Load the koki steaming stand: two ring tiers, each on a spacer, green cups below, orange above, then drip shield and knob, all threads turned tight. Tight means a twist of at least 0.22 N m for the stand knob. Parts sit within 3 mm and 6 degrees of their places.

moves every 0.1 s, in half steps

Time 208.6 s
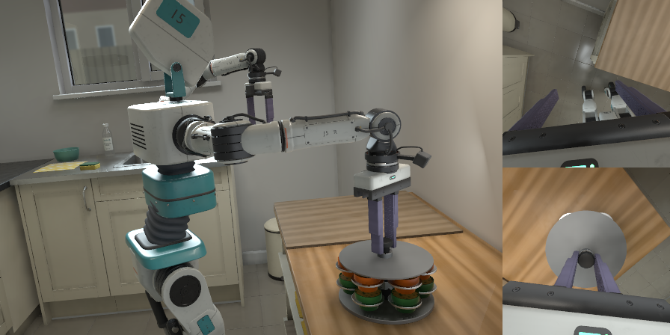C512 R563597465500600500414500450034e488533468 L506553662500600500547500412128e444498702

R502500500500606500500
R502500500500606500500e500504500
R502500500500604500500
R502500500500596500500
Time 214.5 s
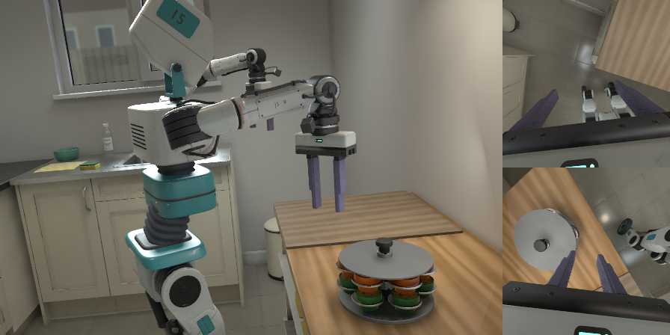C512 R538579485500600500424500565048e466524465 L506553662500600500547500412128e444498702

hold
hold
hold
hold
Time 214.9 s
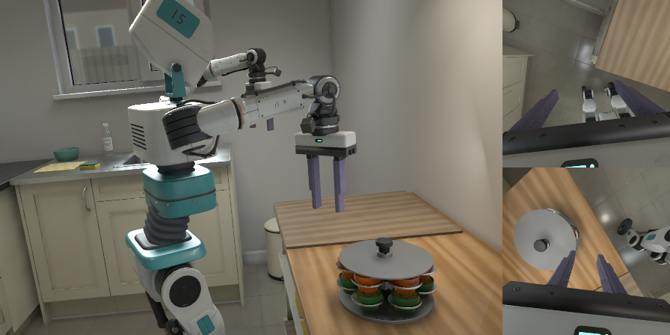C512 R538579485500600500424500565048e466524465 L506553662500600500547500412128e444498702

done
